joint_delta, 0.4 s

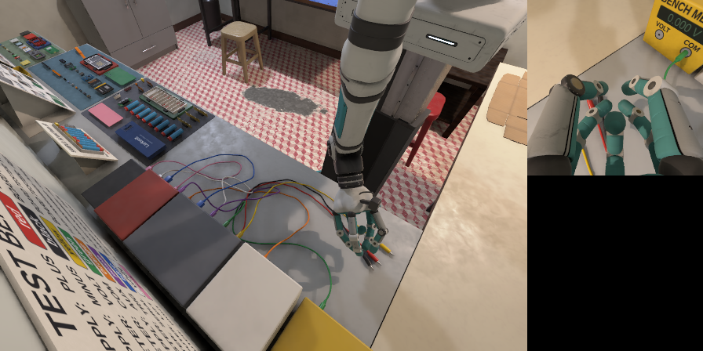R joints -17 79 120 -33 -68 131, 418 245 70, 44 66 -61, 22 -74 -64, 26, tips 0 -29 147, 27 -9 146, 7 10 147, 12 -17 93, -11 -4 146. Torso joints 940. Base. Camera 733 250 669, -40 -45 -80, -72 70 -3

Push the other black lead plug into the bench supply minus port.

R537523471377538467500t500500500i500500500m500500500r500500500l500500500 B500500500
